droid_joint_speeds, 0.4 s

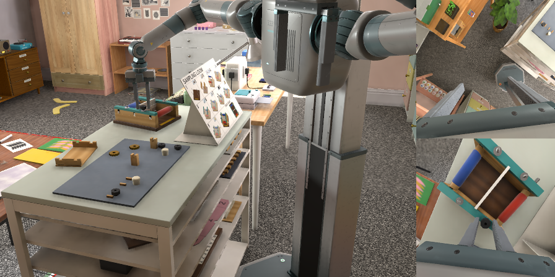R joints 57 94 -84 94 -89 63 115, 376 -701 108, 0 1 -100, -90 43 1, 38. L joints 122 76 -84 123 -61 115 -125, 384 418 496, 0 0 -100, 0 -100 0, 128. Torso joints 854. Base. Camera 923 1087 698, -41 -83 -38, -89 45 -2

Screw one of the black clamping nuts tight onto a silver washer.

[-0.09, 0.01, 0.08, 0.00, 0.00, -0.01, -2.09, 0.70, 0.00, 0.00, 0.00, 0.00, 0.00, 0.00, 0.00, 0.00, 0.000, 0.000, 0.000, 0.000]
